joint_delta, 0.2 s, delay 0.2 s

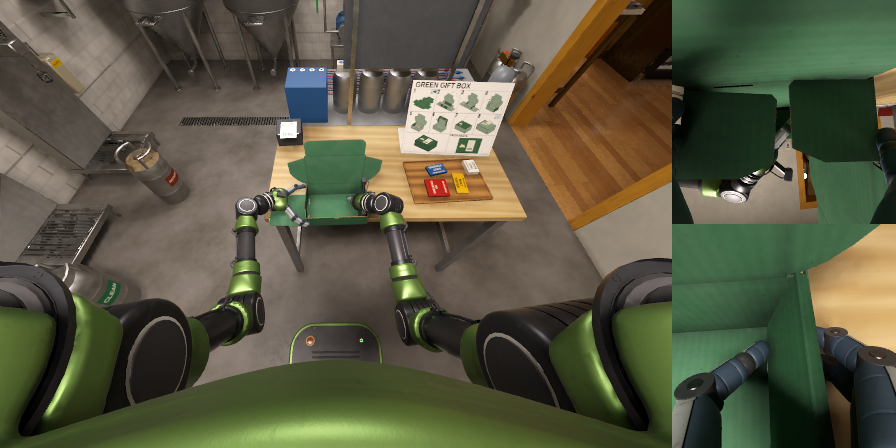R joints -7 7 93 39 -61 70, 662 -105 27, 71 -3 -71, 2 -100 6, 25, tips 0 -20 146, 12 23 147, -12 22 146. L joints 11 10 80 71 -54 166, 614 110 41, 11 -87 -47, 99 4 16, 126, tips 0 86 138, 12 -85 139, -12 -87 138. Torso joints 593. Base. Camera 99 0 782, 50 0 -87, -1 -100 0

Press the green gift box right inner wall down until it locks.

R502524491485447547485t500504499i500494499m500497499 L498499500499504503500t500482507i500518507m500520509 B500500500
